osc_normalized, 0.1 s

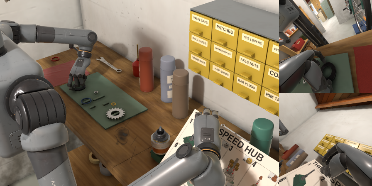R 472 -359 1131, 62 55 -56, 40 39 83, 12, tips 17 32 124, 25 61 124, 6 61 124, -14 61 121. L 455 402 917, 1 1 -100, 84 54 2, 34, tips 17 -11 113, 27 -80 113, 6 -44 70, -13 -40 62. Base. Camera -139 -918 1780, 48 68 -54, 80 -60 -5

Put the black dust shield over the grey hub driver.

[0.000, 0.000, 0.000, 0.000, 0.000, 0.000, 0.74, 0.000, 0.000, 0.000, 0.000, 0.000, 0.000, 0.000, 0.000, 0.000, 0.000, 0.000, 0.000, -0.003, -0.001, 0.010, 0.000, 0.000, 0.000, 0.61, 0.000, 0.000, 0.000, 0.000, 0.000, 0.000, 0.000, 0.000, 0.000, 0.000, 0.000, 0.000, 0.000, 0.000, 0.000]
